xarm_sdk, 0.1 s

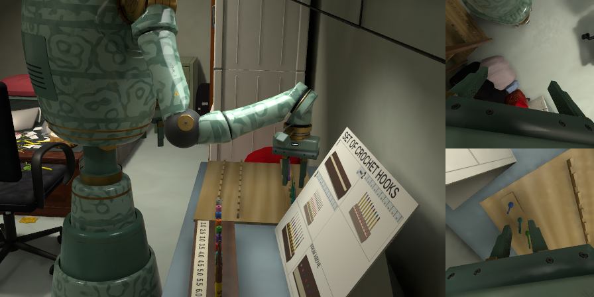R 289 -510 93, 0 1 -100, -55 83 1, 31. L 300 211 19, 0 0 -100, 0 100 0, 110. Base. Camera -597 -1326 566, 59 74 -31, 78 -62 2
right.set_servo_cartesian([288.9, -510.4, 92.8, 179.6, 0.0, -146.5])
right.set_gripper_position(236)
left.set_servo_cartesian([300.5, 210.8, 19.4, 180.0, -0.1, -180.0])
left.set_gripper_position(850)
base.move(0.0, 0.0, 0.0)

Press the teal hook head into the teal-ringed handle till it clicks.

right.set_servo_cartesian([294.7, -507.7, 66.4, 179.8, 0.3, -146.4])
left.set_servo_cartesian([300.0, 210.8, 19.6, 180.0, -0.1, -180.0])
base.move(0.0, 0.1, 0.0)
